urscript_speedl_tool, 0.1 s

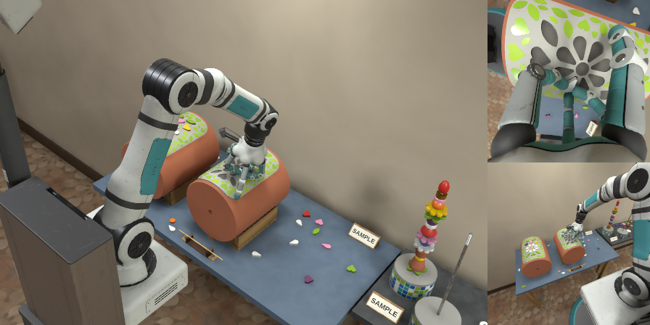R 40 1064 1328, -18 97 16, 97 15 19, 12, tips 0 -14 132, 89 -29 145, 8 11 133, -9 12 132, -90 -29 145. Base. Camera 1298, 3 61 79, 100 -4 0

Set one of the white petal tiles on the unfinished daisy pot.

speedl(in_tool([0.000, 0.000, 0.000, 0.00, 0.00, 0.00]), a=5)
rq_move(227)
set_thumb([0.000, -0.015, 0.000])
set_index([0.000, 0.000, 0.000])
set_middle([0.004, 0.009, 0.000])
set_ring([-0.010, 0.014, -0.001])
set_little([0.000, 0.000, 0.000])
set_base([0.000, 0.000, 0.00])
